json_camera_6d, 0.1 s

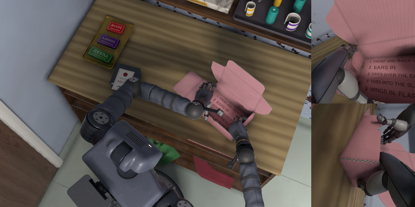R 396 103 1795, 54 -28 79, -68 -69 22, 10, tips 16 36 123, 21 61 125, 4 62 125, -12 65 121, -28 61 109. L 254 0 1818, 28 34 90, -26 93 -27, 96, tips 15 37 106, 21 -129 107, 4 -131 108, -12 -131 104, -31 -124 85. Base. Camera 1749, -4 -38 -92
{"right": {"position": [0.396, 0.103, 1.795], "rotation": [-0.488, 0.663, 0.567, -0.683, -0.695, 0.224], "gripper": 0.010, "thumb": [0.016, 0.036, 0.123], "index": [0.021, 0.061, 0.125], "middle": [0.004, 0.062, 0.125], "ring": [-0.012, 0.065, 0.121], "little": [-0.028, 0.061, 0.109]}, "left": {"position": [0.254, 0.000, 1.818], "rotation": [0.926, 0.158, -0.342, -0.258, 0.928, -0.268], "gripper": 0.096, "thumb": [0.015, 0.037, 0.106], "index": [0.021, -0.129, 0.107], "middle": [0.004, -0.131, 0.108], "ring": [-0.012, -0.131, 0.104], "little": [-0.031, -0.124, 0.085]}, "base": [0.000, 0.000, 0.000]}

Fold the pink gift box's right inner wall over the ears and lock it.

{"right": {"position": [0.396, 0.102, 1.796], "rotation": [-0.484, 0.661, 0.574, -0.685, -0.694, 0.222], "gripper": 0.000, "thumb": [0.018, 0.061, 0.112], "index": [0.020, 0.045, 0.119], "middle": [0.004, 0.055, 0.123], "ring": [-0.012, 0.064, 0.121], "little": [-0.028, 0.059, 0.109]}, "left": {"position": [0.254, 0.003, 1.826], "rotation": [0.929, 0.159, -0.335, -0.263, 0.920, -0.292], "gripper": 0.096, "thumb": [0.014, 0.035, 0.107], "index": [0.021, -0.129, 0.107], "middle": [0.004, -0.124, 0.112], "ring": [-0.012, -0.131, 0.104], "little": [-0.030, -0.125, 0.084]}, "base": [0.000, 0.000, 0.000]}
